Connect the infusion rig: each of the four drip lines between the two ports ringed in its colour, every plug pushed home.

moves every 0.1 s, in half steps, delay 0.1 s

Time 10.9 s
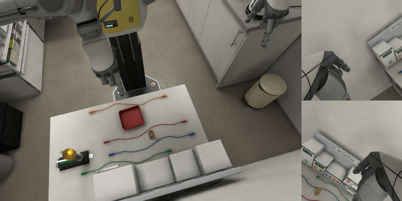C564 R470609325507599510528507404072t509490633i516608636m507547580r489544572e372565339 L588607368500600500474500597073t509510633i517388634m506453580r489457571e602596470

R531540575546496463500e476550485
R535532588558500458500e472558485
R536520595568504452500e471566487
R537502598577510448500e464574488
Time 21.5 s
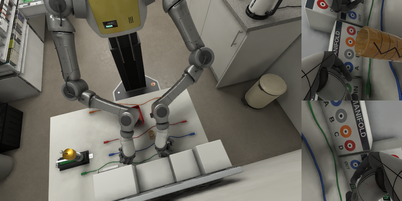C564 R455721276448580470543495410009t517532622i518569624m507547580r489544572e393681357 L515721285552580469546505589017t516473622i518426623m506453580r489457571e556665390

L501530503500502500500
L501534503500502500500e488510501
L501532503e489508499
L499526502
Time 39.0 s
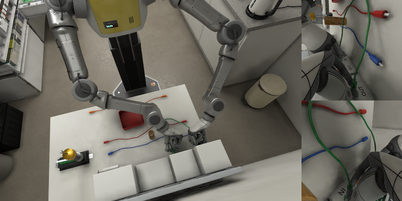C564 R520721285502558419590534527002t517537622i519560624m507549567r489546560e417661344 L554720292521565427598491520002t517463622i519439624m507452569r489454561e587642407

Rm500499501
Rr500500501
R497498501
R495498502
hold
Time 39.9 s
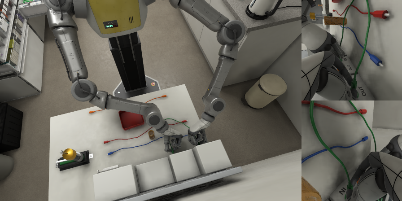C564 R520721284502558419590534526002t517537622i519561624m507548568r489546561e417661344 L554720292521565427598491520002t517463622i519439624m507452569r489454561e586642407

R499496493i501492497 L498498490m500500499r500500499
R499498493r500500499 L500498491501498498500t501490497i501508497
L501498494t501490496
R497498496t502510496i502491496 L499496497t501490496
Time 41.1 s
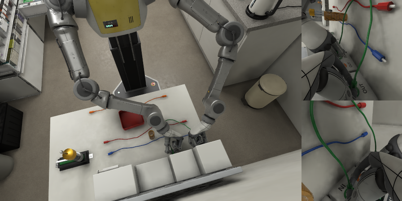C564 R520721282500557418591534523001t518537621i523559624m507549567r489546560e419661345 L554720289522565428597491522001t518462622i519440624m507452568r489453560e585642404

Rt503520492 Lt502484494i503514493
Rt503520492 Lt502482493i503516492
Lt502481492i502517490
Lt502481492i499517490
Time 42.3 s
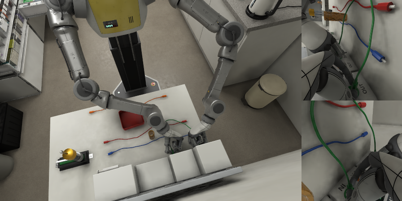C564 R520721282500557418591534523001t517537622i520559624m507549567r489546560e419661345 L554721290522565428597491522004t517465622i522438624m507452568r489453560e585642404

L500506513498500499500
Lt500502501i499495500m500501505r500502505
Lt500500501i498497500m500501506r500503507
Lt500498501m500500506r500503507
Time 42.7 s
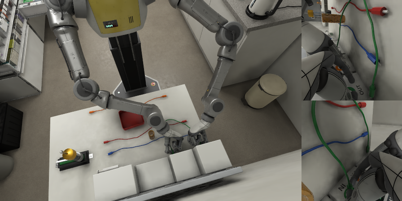C564 R520721282500557418591534523001t517537622i520559624m507549567r489546560e419661345 L554722292523564427597491522009t517468622i521432624m507453572r489455565e586644407

Lt500498500i497500500m500500507r500501505
Lm500500506r500500504
hold
Lm500500502
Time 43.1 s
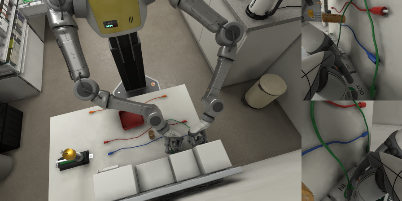C564 R520721282500557418591534523001t517537622i520559624m507549567r489546560e419661345 L554722292523565427597491522008t517466622i518432624m507453579r489456570e586644406

Rt505523490i503482490
Rt506533483i505473481m500499501
R499500497500500500500t506535481i506472479
Rt507535480
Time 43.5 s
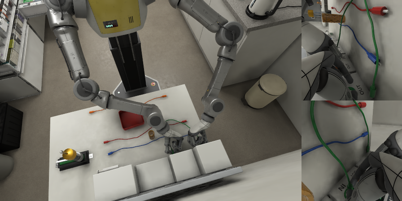C564 R520721282500557418591534523000t517537622i519559623m507548568r489546560e419661345 L554722292523565427597491522008t517466622i518432624m507453580r489456571e586644406

R499498497500502500500t507535480i507471479
R500500496
R500500496502502501500
R502500492
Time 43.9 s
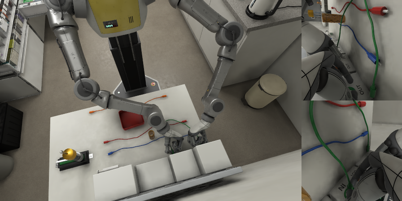C564 R520721282499557418591534522000t517537622i519559624m507548568r489546560e419661345 L554722292523564427597491522008t517466622i518432624m507453580r489456571e586644406

R502502488
R501502485
R501502485
hold
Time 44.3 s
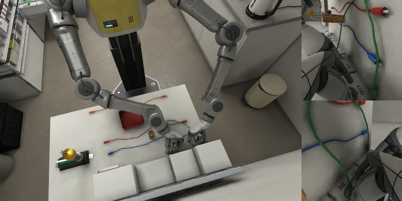C564 R520721281498558418591534522000t517537622i519559623m507548568r489546560e420661345 L554721292523564427597491522008t517466622i518432624m507453580r489456571e586644406

Rt504534482i507469476m500501499
Rt504534482
Rt504534482
Rt504533483i507471477
R499500497t503528487i505475482
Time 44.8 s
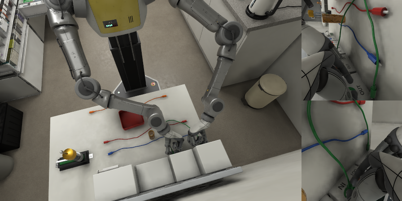C564 R520721281498558418592534522001t517537622i520559623m507549567r489546560e421661346 L554721292523564427597491522008t517466622i518432624m507453580r489456571e585644406

R497498505t502523491i504479487
R496498507t502518493i503483490
Rt502516494i503486492
Rt501515495i502488493
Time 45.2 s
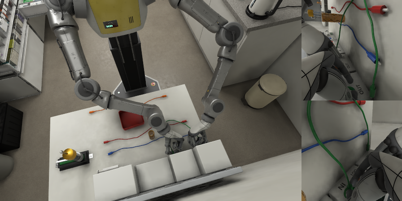C564 R520721281498558418591534522001t517536622i520558623m507549567r489546560e420661345 L555722291523565427597491522008t517466622i518432624m507453580r489456571e586644406

Rt501514495i502489494
Rt501509497i502492496 Lt500501500i500499500
Rt500503499i500497499
R497496501t500499500i500500499 L498498499i500499499
R498496499i500500499
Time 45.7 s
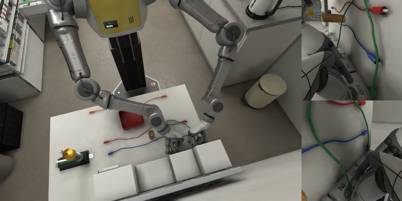C564 R520721281498558418591534522003t517535622i519559624m507549567r489546560e420661345 L554722291523565427597491522009t517467622i518431624m507453580r489456571e586644407

Ri500500499
R496494507t500499500i500501500 L495494509
R494490520t500498500i500502500e495496497 L493490519
R489484530t499495500i499507500m500499503r500499503e485498494 L488484536497498501500
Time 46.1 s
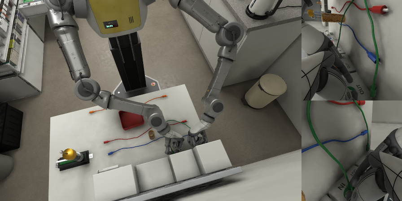C564 R520720281498558418591534522005t517534622i519561623m507549567r489546560e420661345 L554722291523565427597491522009t517467622i518431623m507453580r489456571e586644407

R484476535499502497500t500497500i499508500m500498507r500499506e474502493 L482482552497496501500
R469470529501504494500t500499500i499506500m500498508r500499506 L477482571496492503500
R458466521503504490500t500501500m500499508r500499506 L474482585496488503500
R444468509505506491500t500502500m499500506r500499505 L472486598495486504500
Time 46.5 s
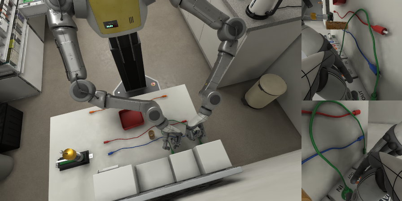C564 R518716287499558418592532521011t516531622i518569623m507547574r489545565e413661344 L552718301524564427596492525009t517467622i518431623m507453580r489456571e590645417

R438470502504506493500r500499504 L470488602494486503500
R432472496502504492500 L471488604494486503500
R433474494502504492500 L473488603495488502500
R429476493502504492500 L475488604496488503500
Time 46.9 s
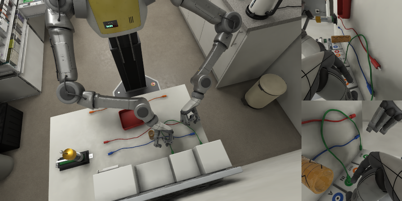C564 R506710288500560420595526519010t517532622i518570623m506547579r489544571e399662342 L547716321530562428594496535009t517467622i518431623m507453580r489456571e593654438

R429478494504504493500m500500501 L477490601496490503500
R424476494503504495500 L487494581496490503500
R421478495503504495500 L499498554495490502500
R422478493501504494500 L513504505495488502500
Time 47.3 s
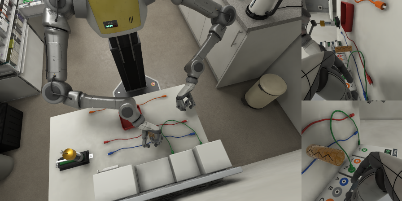C564 R491706287501561421596521517010t517533622i518570623m506546580r489544571e383661342 L543714341534561429591498542009t517467622i518431623m507453580r489456571e593658458

R424480494501504494500 L523508460496490503500
R426482495501504494500 L529512423497490501500
R428482496503504495500 L530512407497492501500
R430482500503502495500 L528512402497492501500
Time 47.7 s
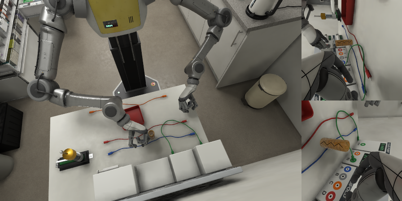C564 R476701286501562422598516514010t517533622i518570623m506546580r489544571e368659344 L548715335538560430588501548009t517467622i518431623m507453580r489456571e590663456

R430480504503502495500 L528510402496492503500
R430482509500504496500 L528510402496492503500
R431484511500504496500 L527510401497492501500
R438486515502502496500 L525510405497492501500
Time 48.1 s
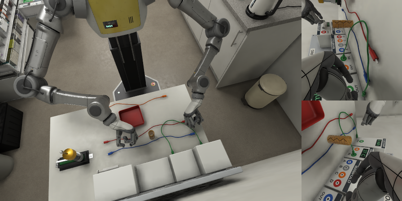C564 R462698287502563422598512513010t517533622i518570623m506546580r489544571e354655348 L554718315541559431585504553009t517467622i518431623m507453580r489456571e585668441

R444488521502502496500 L524510411497494501500
R460490520502502496500e461486518 L519508433497496501500
R473494517e476490512 L512504455499496502500
R487496511e491496504 L504500479
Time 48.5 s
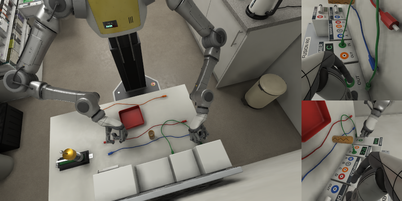C564 R451696290503564423599509511010t517533622i518570623m506546580r489544571e343653354 L559721297544559432582505557009t517467622i518431623m507453580r489456571e579670426

Re500500500
L499498502
hold
hold
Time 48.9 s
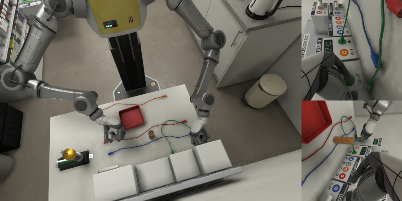C564 R449695291503564423599509511010t517533622i518570623m506546580r489544571e341652354 L560721294544559432582506558009t517467622i518431623m507453580r489456571e578670424

hold
hold
R501500503 L501498503
hold
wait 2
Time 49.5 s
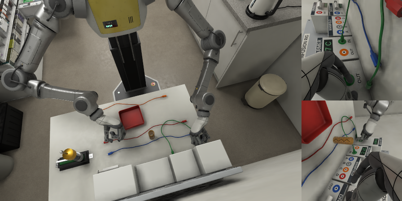C564 R449696291503564423599509511010t517533622i518570623m506546580r489544571e342652354 L560721294544559432582506558009t517467622i518431623m507453580r489456571e578670424

hold
L499496502e488512501
Le479526505
Le471536508
Le467538508
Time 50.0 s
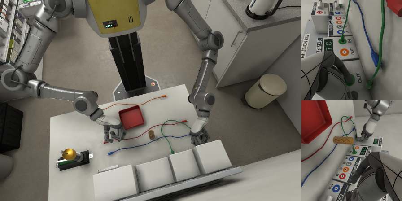C564 R449696291503564423599509511010t517533622i518570623m506546580r489544571e342652354 L560721294544559432582506557009t517467622i518431623m507453580r489456571e575675425

Le462540507
Le457542505
Le451544504
Le443546502
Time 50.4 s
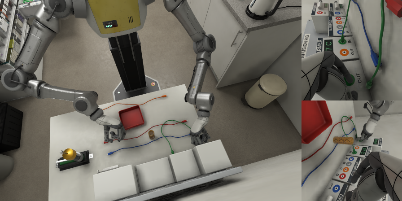C564 R449696291503564423599509511010t517533622i518570623m506546580r489544571e342652354 L560721294543559432582506557009t517467622i518431623m507453580r489456571e569681427

Le449538498
hold
hold
hold
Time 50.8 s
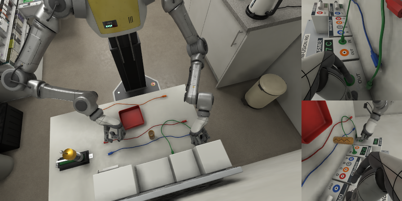C564 R449696291503564423599509511010t517533622i518570623m506546580r489544571e342652354 L560721294544559432582506557009t517467622i518431623m507453580r489456571e561688428

L501508503499510497500
L500516504499520497500
L503526506500522500500
R501498503 L503532506501520503500
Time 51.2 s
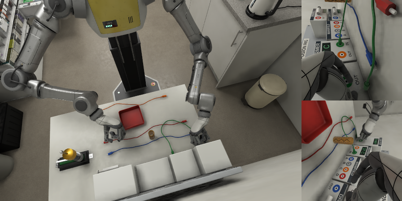C564 R449696291503564423599509511010t517533622i518570623m506546580r489544571e342652354 L560723294539558428586505550009t517467622i518431623m507453580r489456571e565684428

L503532506500514500500
L502528505500506500500
L498522504
L499514502
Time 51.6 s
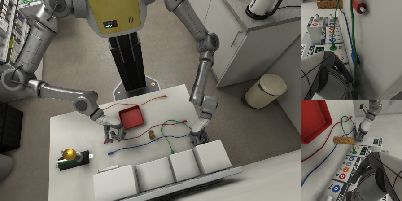C564 R450696291503564423599509511010t517533622i518570623m506546580r489544571e342652354 L560730294533558426590505544009t517467622i518431623m507453580r489456571e573677426

L499506502
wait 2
Lt500499500i500501500
Lt501496500i500504500
hold
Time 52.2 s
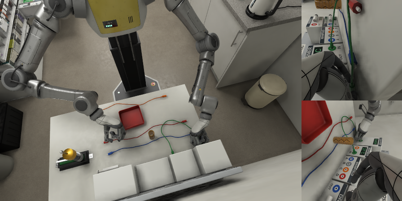C564 R449696292503564423599509511010t517533622i518570623m506546580r489544571e342652354 L560731294533558425590505544009t517467622i518431623m507453580r489456571e572677425

Li500505500
Lt501496500i501505500
Lt501495500i501505500
Li501505500
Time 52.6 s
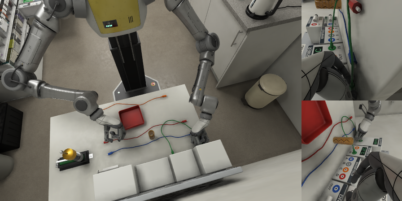C564 R449696292503564423599509511010t517533622i518570623m506546580r489544571e342652354 L561731294533558426590505544004t517465622i519437624m507453580r489456571e573677425

Lt500498500i500505500
Lt500497499i500504498
Lt500492497i501507496m500500497r500500497
Lt501488496i502510494
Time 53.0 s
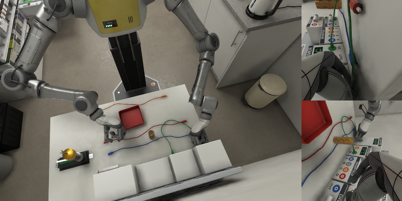C564 R449696292503564423599509511010t517533622i518570623m506546580r489544571e342652354 L560731294533558425590505544002t517464622i519439624m507453580r489456571e573677425

Lt501488496m500500496r500500497
Lt501488496m500500497r500500497
L496494503t501489496m500500497r500500497
R499498502 L496484503t501489497m500500497r500500497
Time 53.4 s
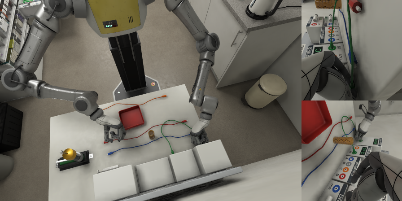C564 R449696292503564423599509511010t517533622i518570623m506546580r489544571e342652354 L560731294533558425590505544000t518463622i519440623m507453575r489456567e573677425

L499470502t501489497m500500497r500499497
L500466504t500492498i501506497m500500497r500499497
L498474504t500496499i501504499m500500497r500499497
Lt500496499m500500497r500499498
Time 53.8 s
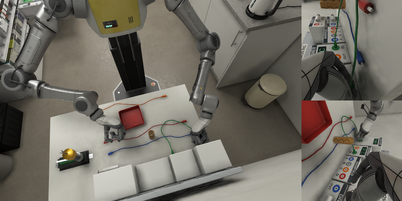C564 R449696291503564423599509511010t517533622i518570623m506546580r489544571e342652354 L560726294533558426590505544000t518462622i519439623m507453571r489455563e574676427

Lt500496499m500499498
Lt500496499
L498498504
L493492517502502496500e500504509
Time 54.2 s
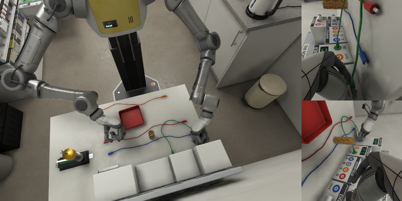C564 R449696291503564423599509511010t517533622i518570623m506546580r489544571e342652354 L560725294533558426590505544001t518463622i519439624m507452569r489454561e574676427

L488486532502506492500e505504521
L475480543502512488500e512500529
L464474542505516482500e517492524
L466480514506516480500t500495498i500505497e514480489
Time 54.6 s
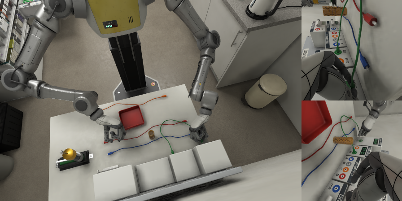C564 R449696292503564423599509511010t517533622i518570623m506546580r489544571e342652354 L557723301532557425592499538001t518463622i519439624m507452569r489454561e576677433

L475486478506516480500t500494498i501507496r500499499e512468455
L490494459506514485500t500495498i501505497m500500499e509464439
L500498462505510491500t500494498i501506497
L504498479t500492498i501507497
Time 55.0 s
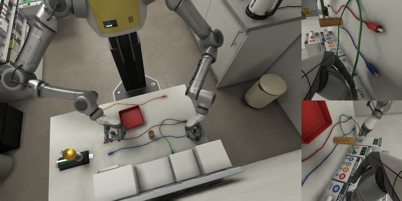C564 R449696291503564423599509511010t517533622i518570623m506546580r489544571e342652354 L553721296531556424595486528001t518463622i519439623m507452568r489453560e578671424

L502496496501502498500t500494498i501506497
Lt500496499i501505498
Lt500496499
Lt500496499m500500501
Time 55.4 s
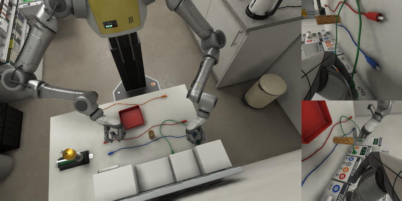C564 R449696292503564423599509511010t517533622i518570623m506546580r489544571e342652354 L553720295531556423595484527001t518462622i519439624m507452568r489453560e578670423

Lt500496499r500500501
L497500501
L497500501
hold
